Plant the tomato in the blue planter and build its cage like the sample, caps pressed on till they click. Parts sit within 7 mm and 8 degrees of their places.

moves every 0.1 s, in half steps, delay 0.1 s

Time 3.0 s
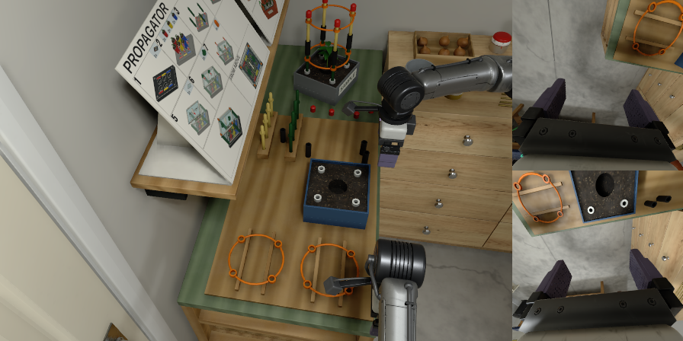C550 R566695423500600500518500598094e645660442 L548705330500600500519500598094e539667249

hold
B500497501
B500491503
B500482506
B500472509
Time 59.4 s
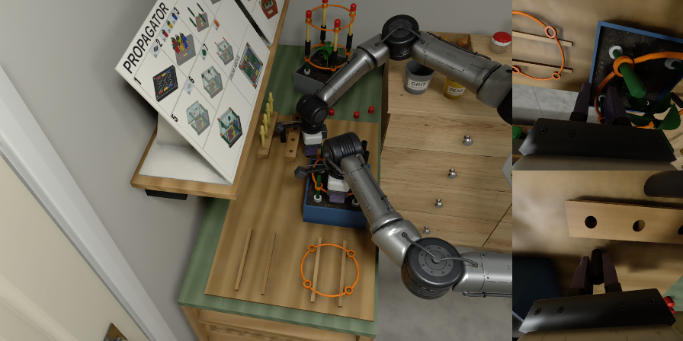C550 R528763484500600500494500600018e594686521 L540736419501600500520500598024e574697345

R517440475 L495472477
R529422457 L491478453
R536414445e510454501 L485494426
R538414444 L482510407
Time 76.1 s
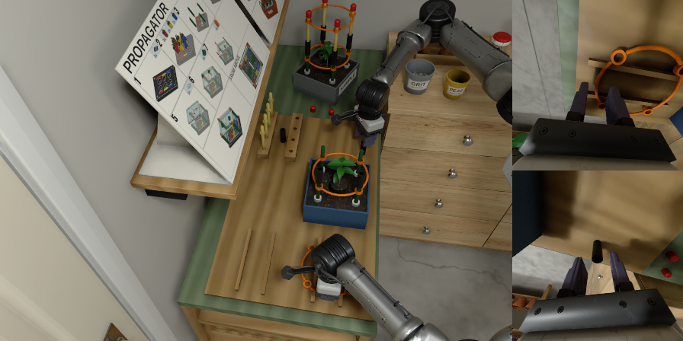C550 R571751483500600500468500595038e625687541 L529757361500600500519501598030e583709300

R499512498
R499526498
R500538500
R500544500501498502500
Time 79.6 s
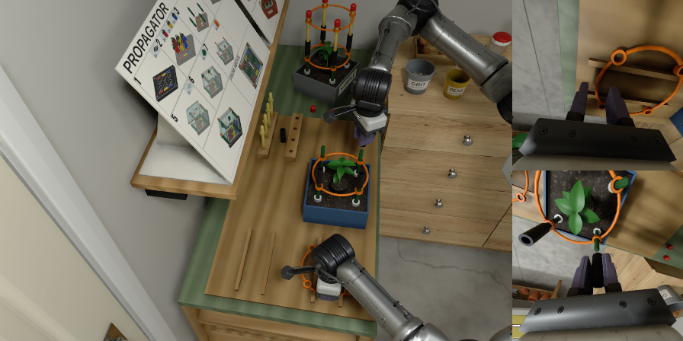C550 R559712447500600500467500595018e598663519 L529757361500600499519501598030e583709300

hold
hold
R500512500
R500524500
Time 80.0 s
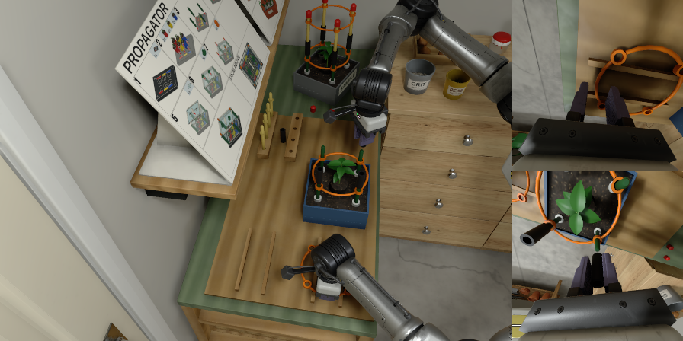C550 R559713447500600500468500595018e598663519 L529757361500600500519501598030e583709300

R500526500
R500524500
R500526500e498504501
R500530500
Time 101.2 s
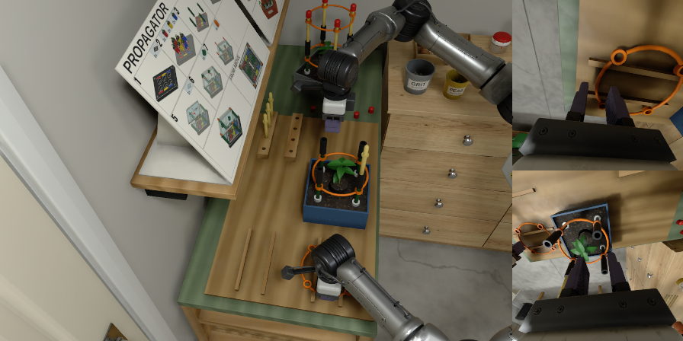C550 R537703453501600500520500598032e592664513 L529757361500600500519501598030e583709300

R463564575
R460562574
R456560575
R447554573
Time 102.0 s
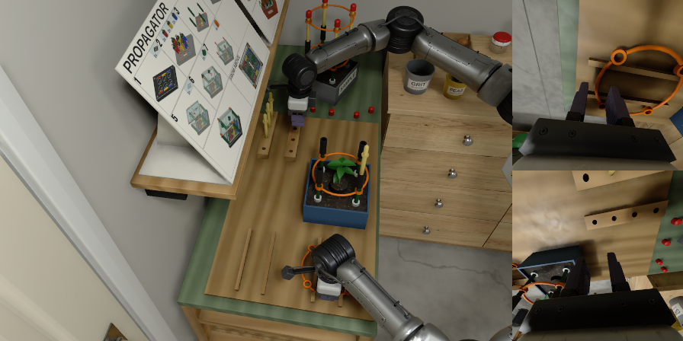C550 R517728485500600500519500598032e592678517 L529757361500600499519501598030e583709300

R415516556
R423510543
R437508532
R450512523
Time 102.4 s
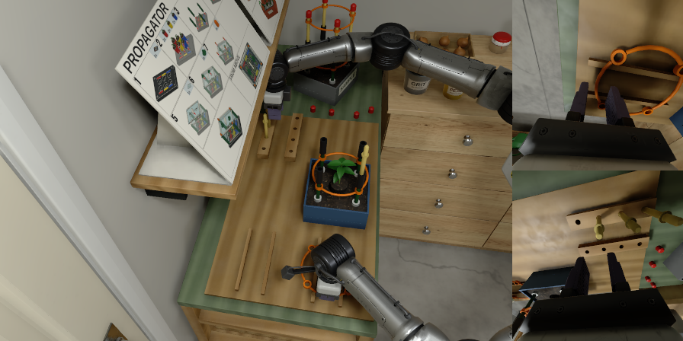C550 R498732499500600500519500598032e578684501 L529757361499600499519501598030e583709300

R470524513
R487536502
R494542499
R497536499
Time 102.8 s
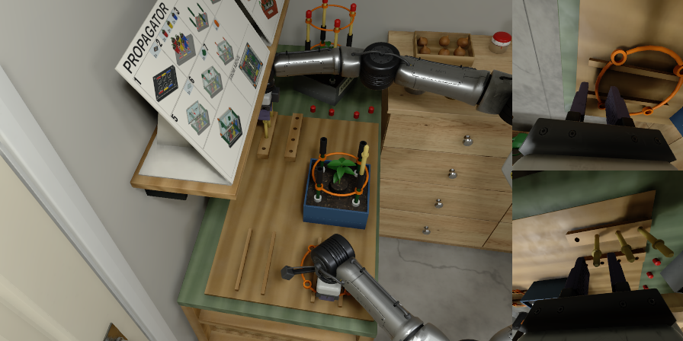C550 R493737501500600500519500598032e574689493 L529757361500600499519501598030e583709300

R499520498
R499504498
hold
hold
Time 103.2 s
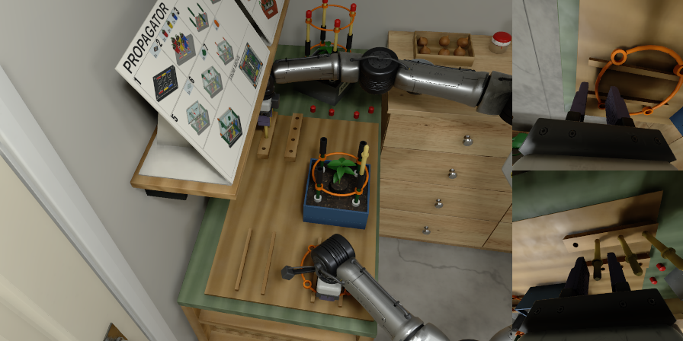C550 R493742501500600500519500598032e574691492 L529757361500600500519501598030e583709300

R500500500500500500468
hold
hold
hold
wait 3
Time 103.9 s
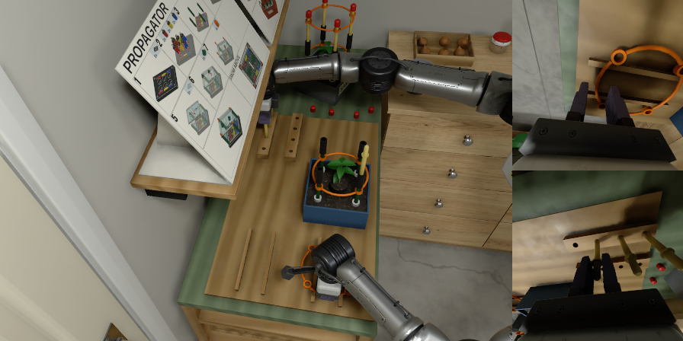C550 R493742501500600500519500598013e574691492 L529757361500600500519501598030e583709300

hold
R500494500
R500480500
R502464499
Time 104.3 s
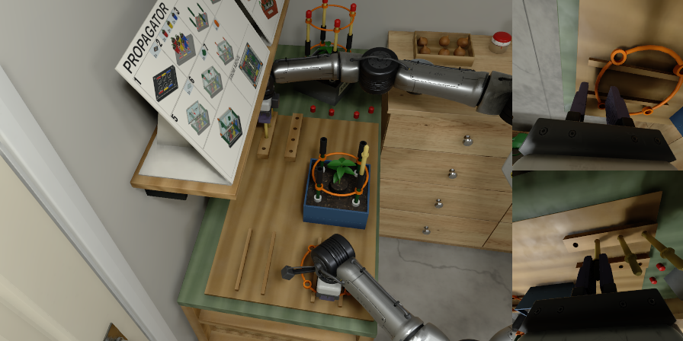C550 R493742501500600500519500598010e574691492 L529757361500600500519501598030e583709300

R508456495
R518458488e518460538
R535470477e534462559
R551478464e543468570
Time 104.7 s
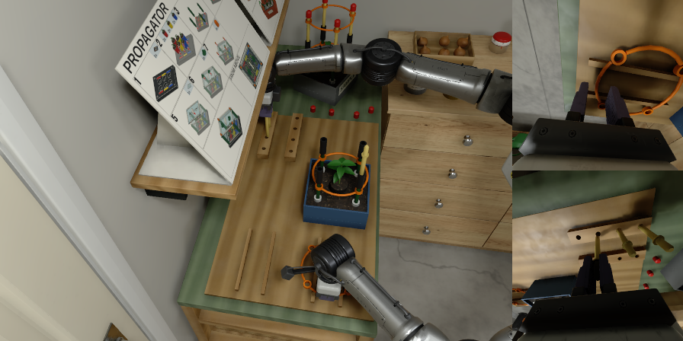C550 R494733500500600500519500598010e576685497 L529757361500600500519501598030e583709300

R564482456
R576484445
R585484440
R585480437
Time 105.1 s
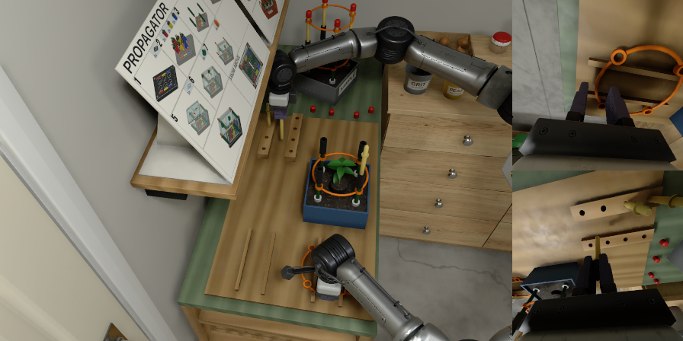C550 R508729491499600501519500598010e587679512 L529757361500600500519500598030e583709300

R581468437e536476534
R571450441
R566436444499502498500
R562430445
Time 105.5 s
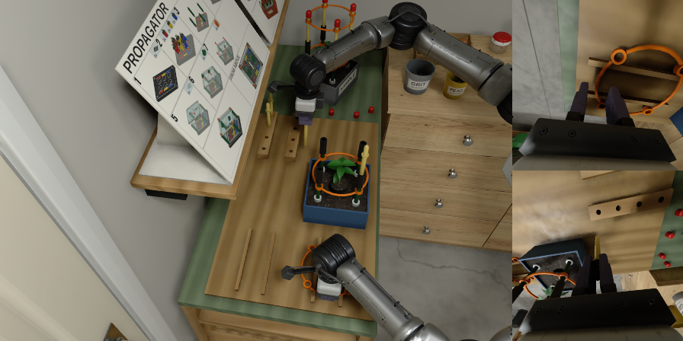C550 R525722477499600500519500598010e595674520 L529757361500600500519501598030e583709300

R562430445
R562432445
R564432444e511462495
R564432444e509460492
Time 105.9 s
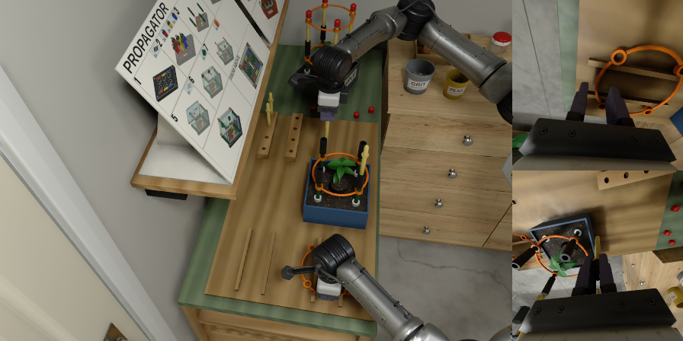C550 R541706464500600500520500598010e599666521 L529757361500600500519501598030e583709300

R564434441e505464489
R565438438e502462484
R556448447e501464483
R541462461
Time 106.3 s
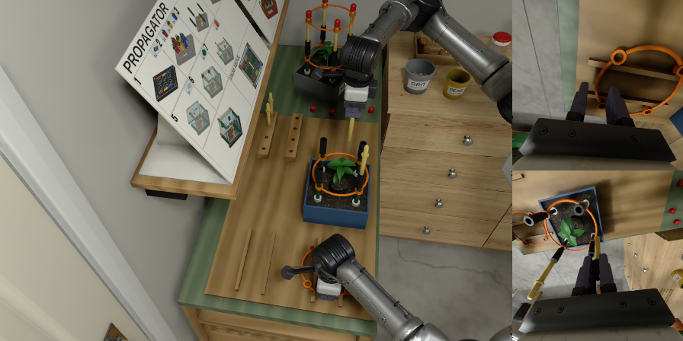C550 R553694453500600500520500598010e600660519 L529757361500600500519501598030e583709300

R525478476
hold
R501498497
hold
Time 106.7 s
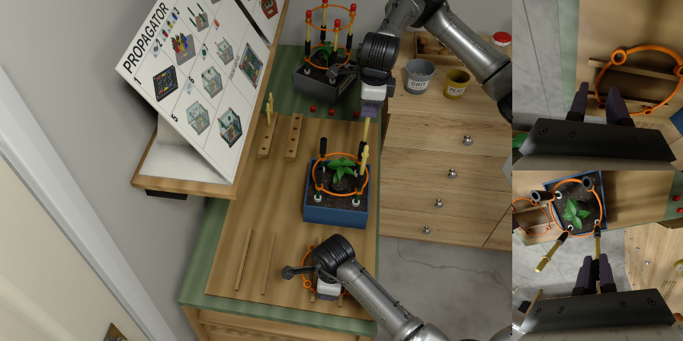C550 R559688448500600500520500598010e600656517 L529757361500600500519501598030e583709300

hold
R500508500
R499518498
R500526500
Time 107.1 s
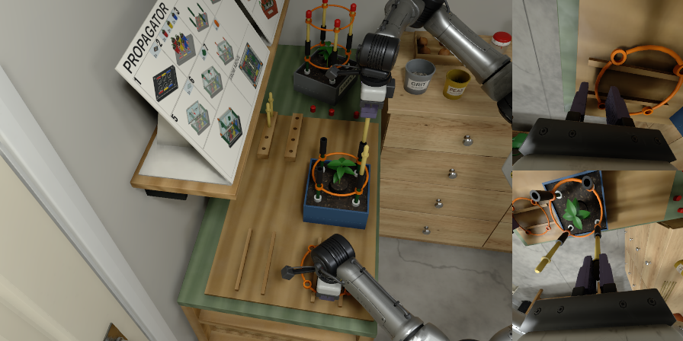C550 R559689447500600500520500598010e600656517 L529757361500600500519501598030e583709300

R500530500
R500530500
R500526500
R500516500
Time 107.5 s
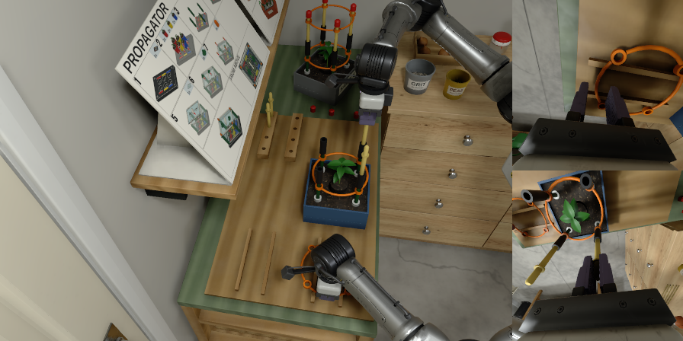C550 R559696447500600500520500598010e599660518 L529757361500600500519501598030e583709300

hold
hold
hold
R502502499500500500518
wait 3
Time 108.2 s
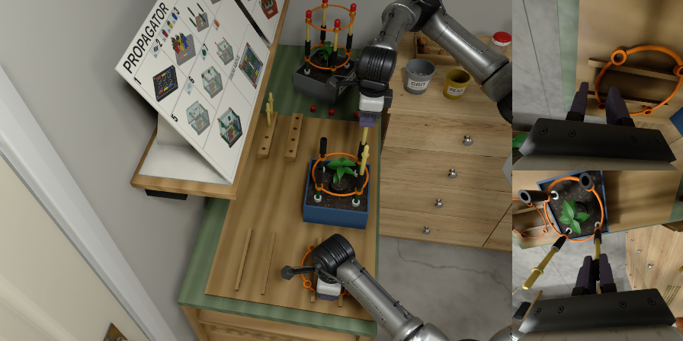C550 R559697447500600500520500598010e599660518 L529757361500600500519501598030e583709300

hold
hold
hold
hold
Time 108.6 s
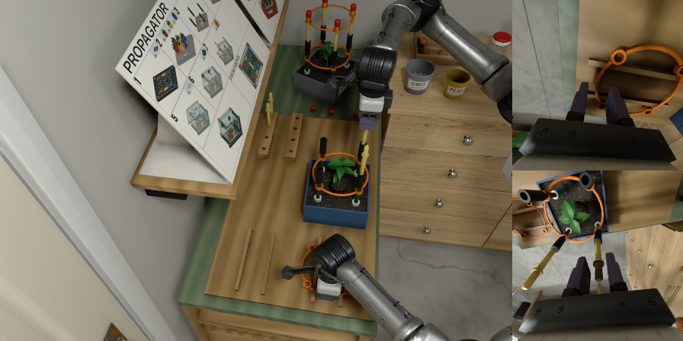C550 R559697447500600500520500598028e599660518 L529757361500600500519501598030e583709300

R500490500
R500472500
R493456504500500500504
R483448511e507476493
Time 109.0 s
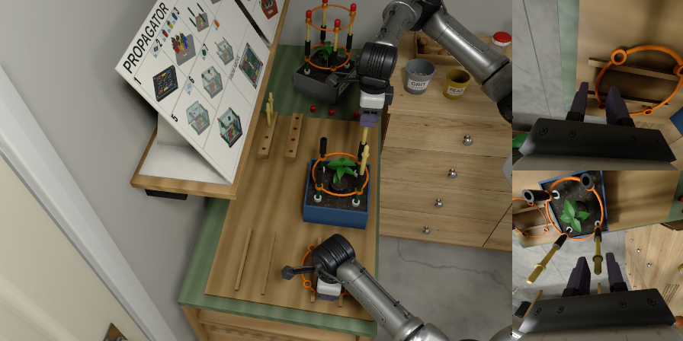C550 R559693447500600500520500598028e599659518 L529757361500600500519501598030e583709300

R465464528
R444496549
R434528563
R439552567
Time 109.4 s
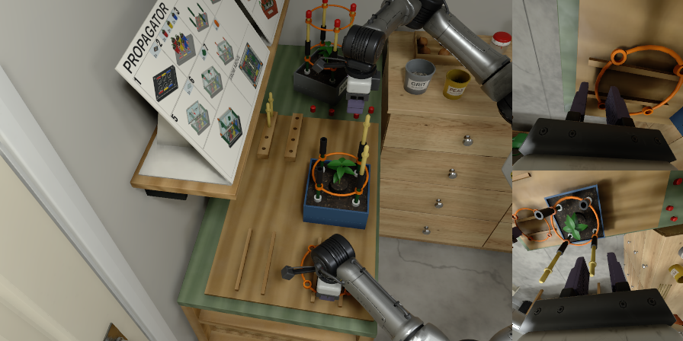C550 R550688455500600500520500598032e600657518 L529757361500600500519501598030e583709300

R449566567
R456574567
R460576567e510536522
R463578567e508534519
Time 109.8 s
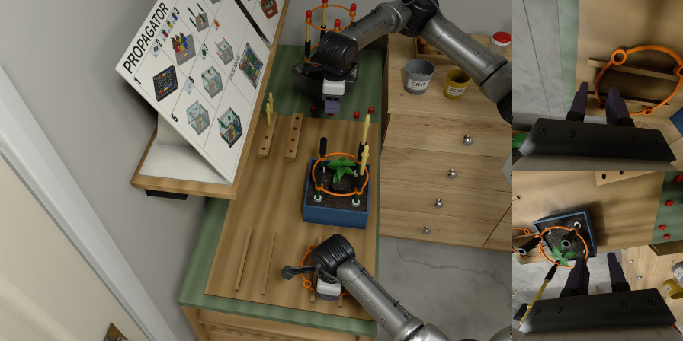C550 R538705471500600500520500598032e601668523 L529757361500600500519501598030e583709300

R464576569e507534517
R460574570
R453566571
R446558571
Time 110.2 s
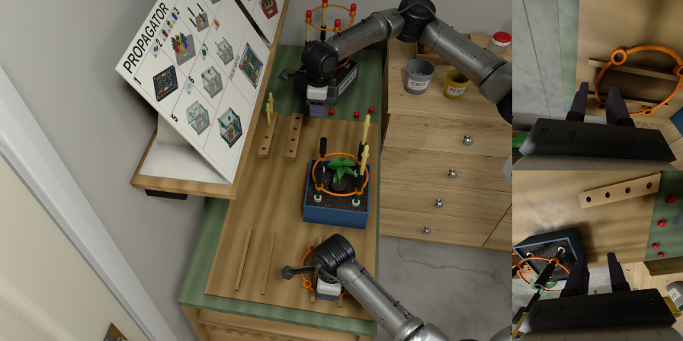C550 R530719485501600500520500598032e601674525 L529757361500600500519501598030e583709300

R436548571
R428538569
R421526566
R415518560e443510442
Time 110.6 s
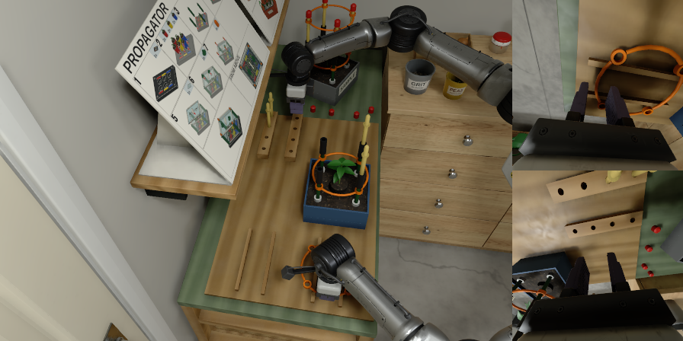C550 R514730502501600500520500598032e594681520 L529757361500600499519501598030e583709300

R421512552
R438506536
R452506525
R454506521
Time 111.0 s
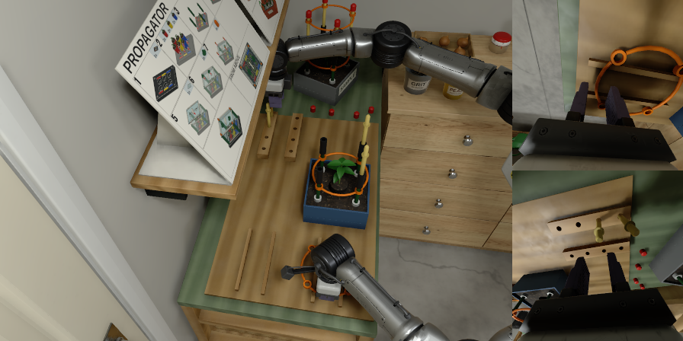C550 R501732511500600500520500598032e584683509 L529757361499600499519501598030e583709300

R465518516
R480534506
R491542501
R496542501
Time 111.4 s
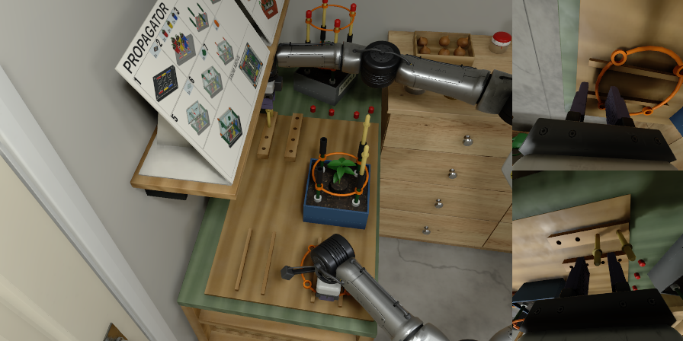C550 R496737514500600500520500598032e575689495 L529757361500600499519501598030e583709300

R497530499
hold
hold
R500498500
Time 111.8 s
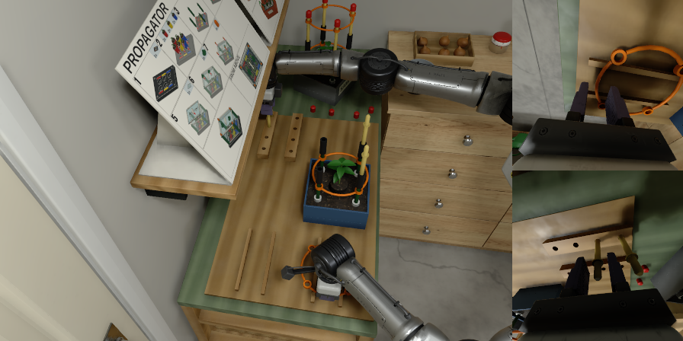C550 R495742514500600500520500598032e574693493 L529757361500600499519501598030e583709300

hold
R500500500500500500468
hold
hold
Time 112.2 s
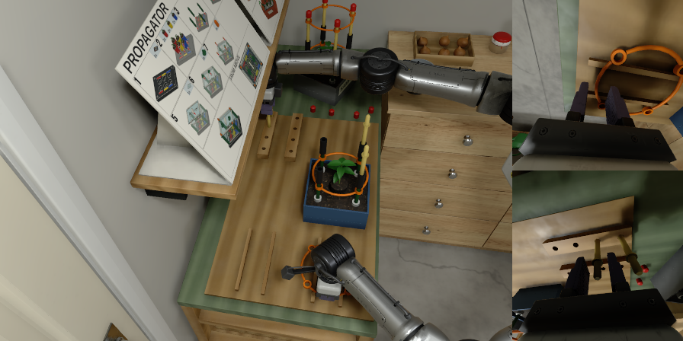C550 R495742514500600500520500598032e574693493 L529757361500600500519501598030e583709300

hold
hold
hold
hold
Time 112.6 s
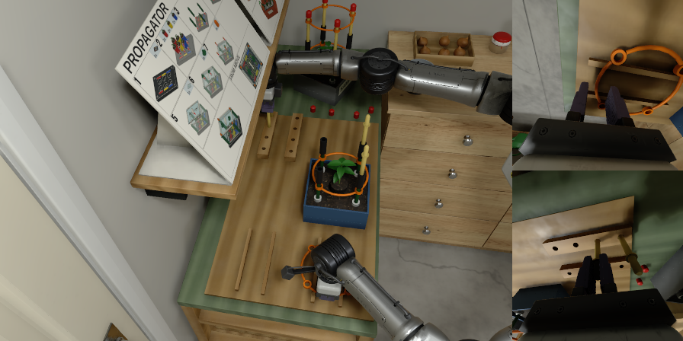C550 R495742514500600500520500598010e574693493 L529757361500600500519501598030e583709300

R500488500
R500470500
R502458496
R508456490
